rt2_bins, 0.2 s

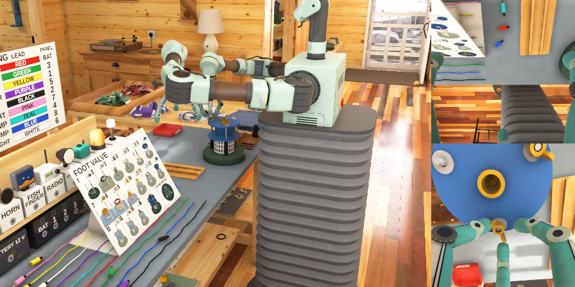R 516 -202 983, 0 0 -100, 61 79 0, 34, tips 0 -26 146, 22 13 146, -22 12 146. L 513 136 1083, 0 0 -100, 48 -88 0, 142, tips 0 88 144, 76 -44 143, -76 -44 143. Base. Camera -230 1597 1601, 35 -86 -36, -93 -37 -1

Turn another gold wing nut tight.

0 130 127 128 128 128 63 193 128 128 128 128 128 128 128 128 128 128 128 128 128 128 128 0 128 128 128 128 128 128 128 128 128 128 128 128
